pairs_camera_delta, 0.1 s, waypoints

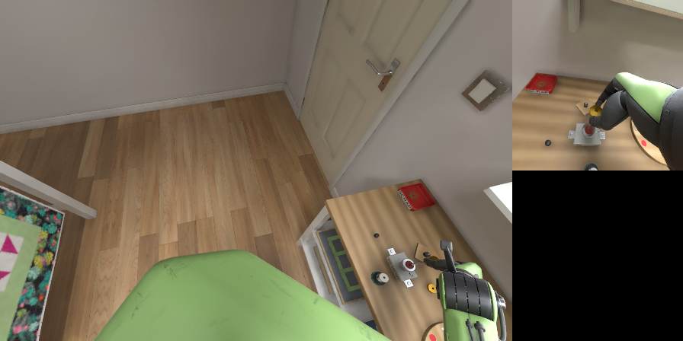R 497 253 575, 3 16 99, 100 6 -4, 12, tips 15 29 124, 15 67 125, 6 45 63, -10 42 56. Base. Camera 789, 0 -51 -86

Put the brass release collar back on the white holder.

position x=-2 y=+4 z=+9 rotation rx=+0.0 ry=-0.9 rz=-1.5 grip=-12 thumb thumb_x=+1 thumb_y=+12 thumb_z=-3 index index_x=+2 index_y=-11 index_z=-3 middle middle_x=+0 middle_y=+0 middle_z=+0 ring ring_x=+0 ring_y=-1 ring_z=+1 | base forward=+0 left=+0 turn_left=+0.0
